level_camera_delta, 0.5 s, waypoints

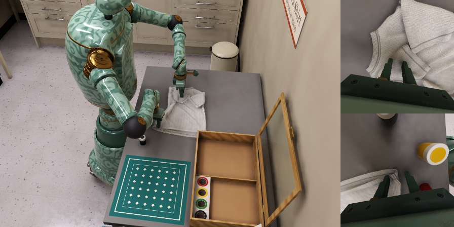R -99 1246 1118, 2 100 6, -95 0 32, 42. L 55 1243 1357, 7 100 -1, -11 -1 -99, 26. Base. Camera 1261, -1 72 69, 100 1 0

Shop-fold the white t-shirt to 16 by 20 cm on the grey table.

R508500498500500500479 L499502495500500500487
